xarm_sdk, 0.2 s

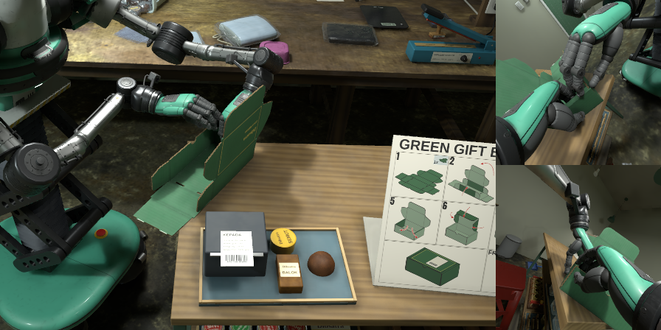R 501 134 872, 69 12 -71, 71 9 70, 16, tips 16 50 119, 21 83 126, 4 80 126, -12 80 122, -28 82 109. L 567 139 847, -1 -3 -100, 26 97 -3, 3, tips 15 -40 123, 22 -59 125, 4 -58 123, -13 -55 121, -28 -57 109. Base. Camera 976 -828 1639, -27 72 -64, 92 39 6
right.set_servo_cartesian([500.9, 133.6, 872.3, 135.4, -1.4, 98.4])
right.set_gripper_position(146)
right.move_thumb(15.6, 50.0, 119.4)
right.move_index(21.5, 83.1, 125.6)
right.move_middle(3.9, 79.7, 125.7)
right.move_ring(-12.2, 80.0, 122.0)
right.move_little(-27.7, 82.0, 108.9)
left.set_servo_cartesian([566.5, 139.2, 847.5, -178.1, -0.2, 165.2])
left.set_gripper_position(31)
left.move_thumb(15.2, -39.6, 122.6)
left.move_index(21.7, -58.7, 124.6)
left.move_middle(3.6, -57.5, 123.3)
left.move_ring(-12.7, -55.3, 121.0)
left.move_little(-27.6, -57.2, 109.1)
base.move(0.0, 0.0, 0.0)

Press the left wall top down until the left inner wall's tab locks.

right.set_servo_cartesian([500.5, 128.9, 853.3, 139.0, -0.5, 98.0])
right.set_gripper_position(3)
right.move_thumb(17.6, 56.0, 116.4)
right.move_index(20.2, 60.6, 122.4)
right.move_middle(3.9, 79.6, 125.7)
right.move_ring(-12.2, 80.2, 122.0)
right.move_little(-28.0, 81.4, 108.8)
left.set_servo_cartesian([566.2, 138.4, 848.1, -178.1, -0.2, 165.2])
left.set_gripper_position(0)
left.move_thumb(19.8, -67.9, 108.4)
left.move_index(20.0, -40.5, 116.8)
left.move_middle(4.0, -51.7, 120.5)
left.move_ring(-12.1, -50.7, 119.1)
base.move(0.1, 0.0, 0.0)
